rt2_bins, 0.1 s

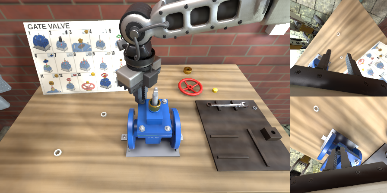R 392 13 161, -1 0 -100, 74 -67 0, 12. L 301 284 274, 0 0 -100, 87 50 0, 43. Base. Head 0 49. Camera 118 0 476, 66 0 -75, 0 -100 0

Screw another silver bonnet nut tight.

0 128 127 128 128 129 85 239 128 128 128 128 128 128 156 128 128 128 128 128
